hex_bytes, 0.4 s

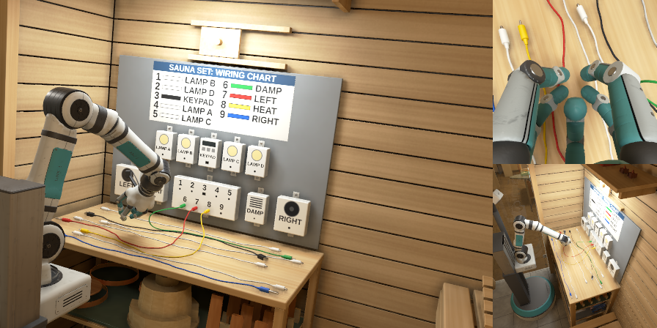R -365 526 1694, -46 77 45, 88 47 9, 25, tips 0 -24 147, 24 -8 147, 9 13 147, 13 -17 93, -16 -5 147. Base. Camera 609, 2 17 98, 99 -11 0

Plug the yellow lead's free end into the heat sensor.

67E60E9549D56265E0D72800800800800800800800800800800800800800800800800800800
